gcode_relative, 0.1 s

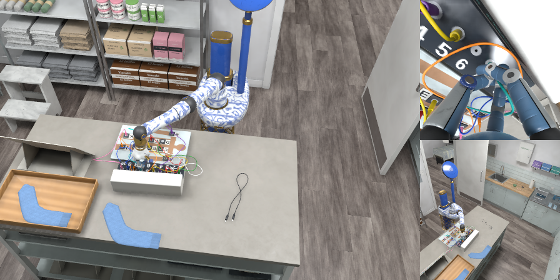R 647 -360 81, 14 -8 -99, 36 -92 13, 20, tips 0 14 135, 0 -16 138, 23 7 129. Base. Camera 1849 148 1796, -64 -7 -76, -12 99 1

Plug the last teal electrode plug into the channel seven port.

G91 G1 X0.0 Y0.0 Z0.0 A0.0 B0.0 C0.0 S46.6
M100 (thumb) 0.0 1.2 -0.6
M100 (index) -2.8 -1.6 -2.6
M100 (middle) 1.2 -0.9 -0.7
